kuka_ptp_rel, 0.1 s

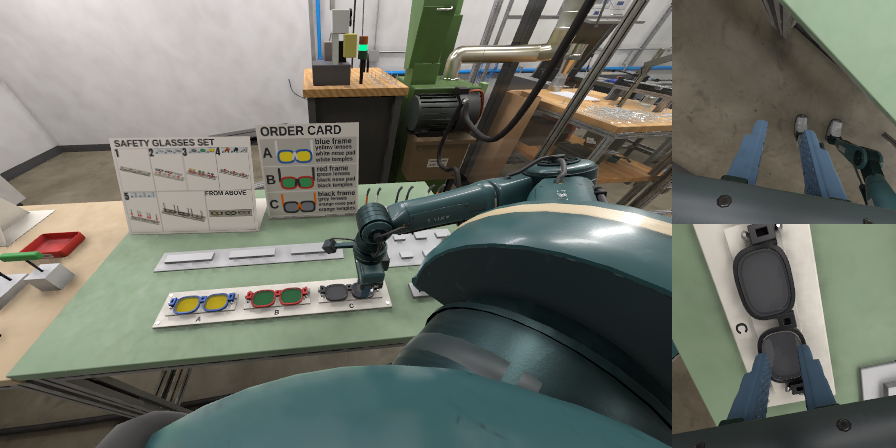R joints 47 81 -73 133 -112 76 -1, 290 -303 38, 0 2 -100, 82 -57 -1, 27. L joints 94 62 -100 100 -89 83 -147, 461 324 131, 0 0 -100, -9 -100 0, 32. Torso joints 471. Base. Head -40 42. Camera 94 -53 525, 57 -47 -67, -64 -77 0

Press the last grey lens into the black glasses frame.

R: PTP_REL {A1 0.08, A2 3.55, A3 0.49, A4 1.27, A5 1.70, A6 -1.08, A7 -1.93}
L: PTP_REL {A1 0.01, A2 -0.04, A3 0.00, A4 0.02, A5 -0.01, A6 0.02, A7 0.06}
